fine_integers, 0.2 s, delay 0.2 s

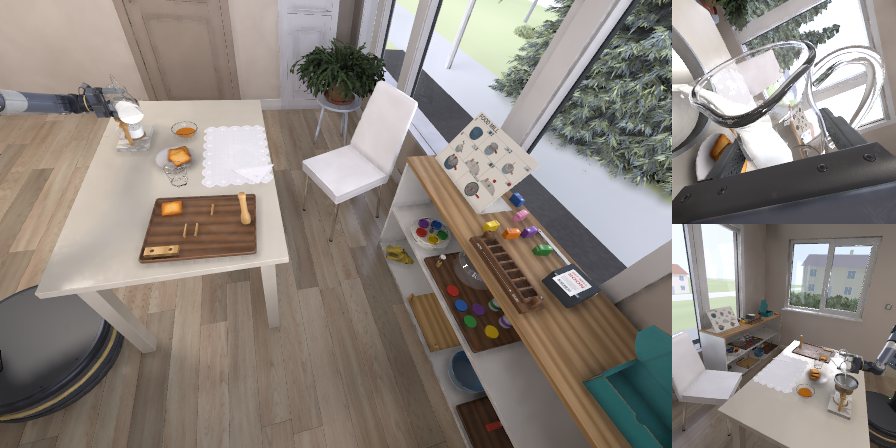R 751 334 245, 94 -33 -3, -1 -12 99, 90. Base. Camera 591 -1137 942, 49 45 -74, 76 -64 11
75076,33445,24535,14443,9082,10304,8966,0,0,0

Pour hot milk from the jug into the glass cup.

75064,33384,24399,14865,8909,10571,7170,-4,-4,0
